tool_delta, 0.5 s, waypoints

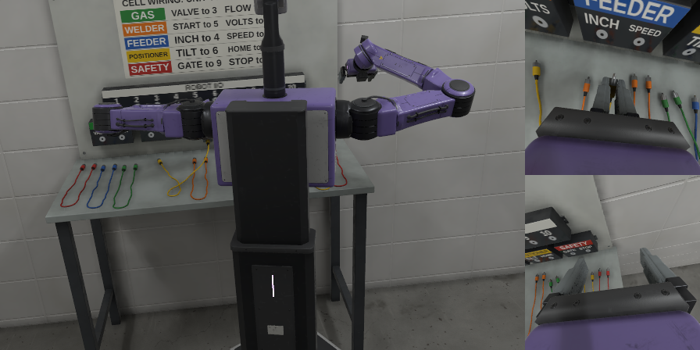R 306 520 1978, -7 59 81, 100 0 8, 94. L -249 721 1987, -6 71 70, 100 0 8, 15. Base. Camera 1628, -2 41 91, 100 6 0

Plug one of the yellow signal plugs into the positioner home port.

R500500500500500500500 L526634499500500500485 B500500500
